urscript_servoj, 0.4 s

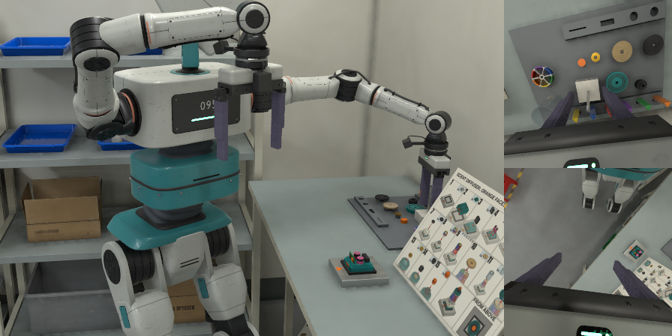R joints 133 22 -104 85 -51 98 -120, 431 -93 1166, 0 0 -100, 0 100 0, 128. L joints 97 85 -113 68 97 -75 39, 367 654 839, 0 0 -100, -84 55 0, 70. Torso joints 352. Base. Camera 1350 -830 1514, -74 60 -31, 62 78 1
servoj([2.3165, 0.3892, -1.8145, 1.4778, -0.8975, 1.7023, -2.0940]) # right
rq_move(0) # right
servoj([1.6858, 1.4828, -1.9765, 1.1946, 1.6940, -1.3059, 0.6869]) # left
rq_move(116) # left
set_torso([0.352])
set_base([0.000, 0.000, 0.0000])

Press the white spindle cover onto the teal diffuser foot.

servoj([1.6443, 1.4703, -1.9905, 1.1846, 1.7167, -1.2548, 0.6835]) # left
set_base([0.000, 0.000, 0.0002])
